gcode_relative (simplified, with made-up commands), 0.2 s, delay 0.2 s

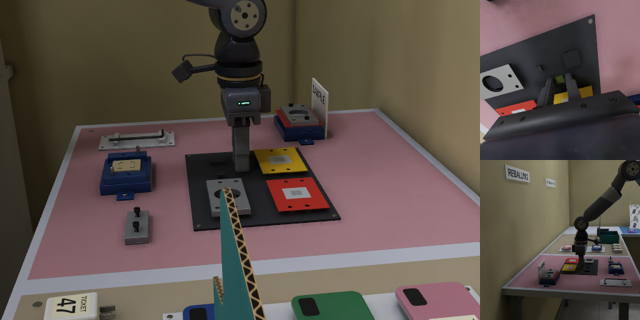R 564 -79 19, 0 0 -100, 31 95 0, 24. Camera 204 -869 368, 38 85 -37, 91 -42 -2

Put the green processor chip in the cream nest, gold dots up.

G91 G1 X0.0 Y0.0 Z0.0 A0.0 B0.0 C0.0 S14.1
